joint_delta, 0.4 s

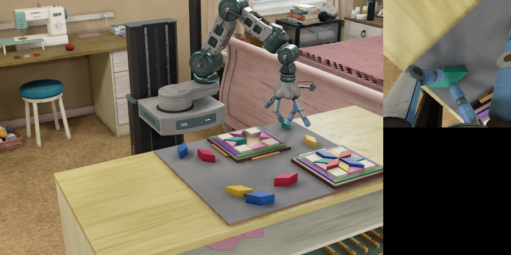R joints -99 66 21 111 0 48 118, 340 363 49, 0 0 -100, 8 -100 0, 21, tips 0 -20 158, 124 0 138, 0 20 157, -124 0 138. Torso joints 591. Base. Camera 1927 -815 825, -83 40 -38, 44 90 -3

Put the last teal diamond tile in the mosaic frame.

R500500502501500497500490t500505500i500500500m500495500r500500501 B500500500
